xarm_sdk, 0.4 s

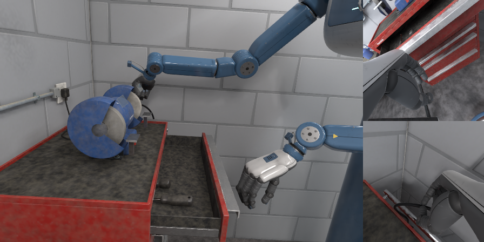R 939 -404 1039, 28 11 -95, 34 -94 -1, 0, tips 24 52 155, 26 77 157, 9 64 89, -14 61 80, -32 59 72. L 397 101 852, 0 0 -100, -100 -1 0, 40, tips 21 -36 177, 30 -97 178, 6 -97 178, -18 -98 173, -39 -101 155. Camera 684 769 1315, -1 -96 -28, -100 0 6
right.set_servo_cartesian([939.1, -403.6, 1039.3, -179.4, -17.3, 19.4])
right.set_gripper_position(0)
right.move_thumb(24.2, 51.9, 154.8)
right.move_index(26.2, 76.6, 157.4)
right.move_middle(9.3, 64.0, 88.7)
right.move_ring(-14.4, 60.8, 79.7)
right.move_little(-31.7, 59.2, 71.9)
left.set_servo_cartesian([396.9, 101.5, 852.4, 179.9, 0.0, -89.5])
left.set_gripper_position(249)
left.move_thumb(21.2, -35.8, 177.0)
left.move_index(29.7, -97.0, 178.0)
left.move_middle(5.9, -97.0, 177.6)
left.move_ring(-17.6, -97.9, 172.5)
left.move_little(-39.3, -100.6, 155.2)

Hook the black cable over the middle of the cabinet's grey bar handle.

right.set_servo_cartesian([939.0, -430.0, 969.3, -179.6, -20.8, 27.0])
right.move_thumb(25.3, 58.6, 151.8)
right.move_index(27.5, 69.8, 153.4)
right.move_middle(9.2, 64.1, 89.5)
right.move_ring(-14.2, 60.9, 79.4)
right.move_little(-31.2, 59.2, 71.8)
left.set_servo_cartesian([396.9, 101.7, 852.6, 179.8, 0.0, -89.5])
left.move_thumb(21.1, -35.9, 177.0)
left.move_index(29.6, -97.2, 178.1)
left.move_middle(5.9, -97.2, 177.7)
left.move_ring(-17.6, -97.8, 172.6)
left.move_little(-39.2, -100.9, 155.2)
